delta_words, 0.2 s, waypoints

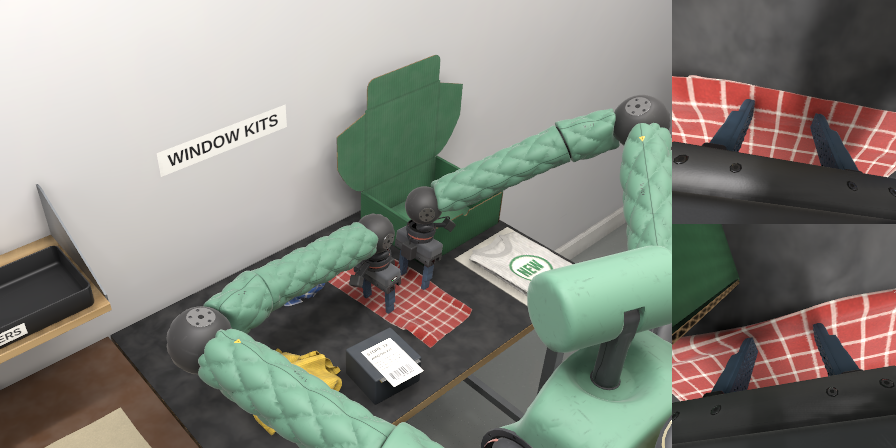R 175 1203 1411, -7 100 -5, 67 1 -74, 64. L 82 1204 1328, 6 100 5, -68 0 74, 64. Base. Camera 1223, -1 59 81, 100 2 0

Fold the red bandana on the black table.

R left 1 down 3 L down 3 B500500500
